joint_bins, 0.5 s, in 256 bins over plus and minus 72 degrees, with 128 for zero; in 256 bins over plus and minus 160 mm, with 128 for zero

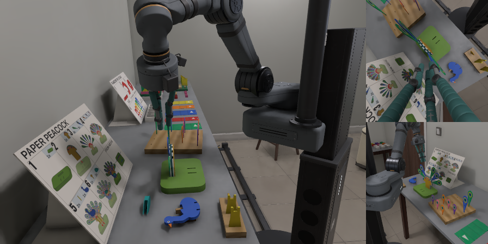R joints -65 -18 29 77 -50 105 -81, 243 469 244, 25 -26 -93, -71 -70 0, 17. Torso joints 723. Base. Camera -267 940 476, 64 -70 -32, -75 -66 -4

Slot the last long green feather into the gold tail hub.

145 139 111 144 133 114 109 52 128 128 128 128
